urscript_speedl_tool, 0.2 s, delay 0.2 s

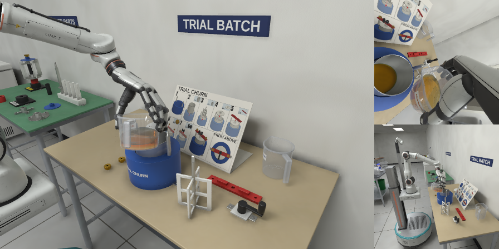R -171 372 760, -6 90 -42, 99 -1 -16, 134, tips 23 -10 174, 30 149 175, 6 140 179, -18 142 173, -39 140 150. Base. Camera 641, -1 44 90, 100 3 0

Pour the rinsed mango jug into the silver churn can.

speedl(in_tool([0.000, 0.000, 0.000, 0.00, 0.00, 0.00]), a=5)
rq_move(32)
set_thumb([0.000, 0.000, 0.000])
set_index([0.000, 0.000, 0.000])
set_middle([0.000, 0.000, 0.000])
set_ring([0.000, 0.000, 0.000])
set_little([0.000, 0.000, 0.000])
set_base([0.000, 0.000, 0.00])
